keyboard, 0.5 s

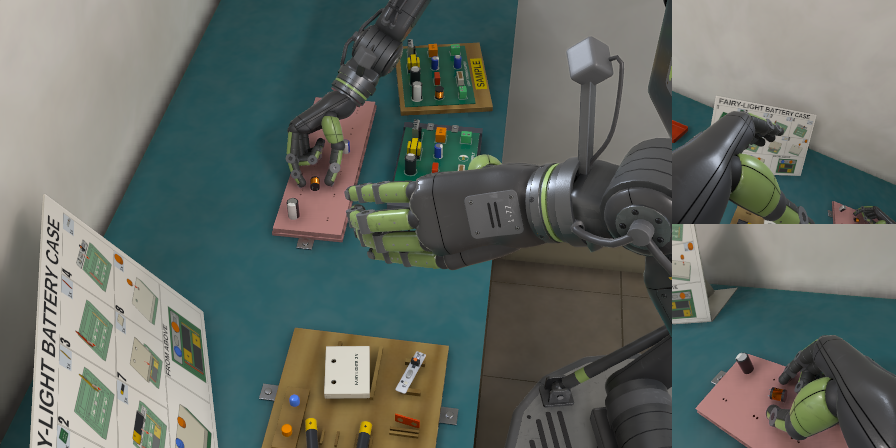R -83 994 1090, 0 71 -71, -100 1 0, 15, tips 15 26 124, 15 68 126, 6 43 74, -10 40 66, -21 39 60. L 45 560 603, -27 55 79, 94 -1 33, 96, tips 15 12 123, 21 -106 124, 4 -106 125, -13 -107 122, -28 -104 102. Base. Camera 1022, -4 71 70, 100 5 0

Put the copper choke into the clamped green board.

R> a1 f2 w2 j1 x13 thumb -1 3 0 index 0 -6 0
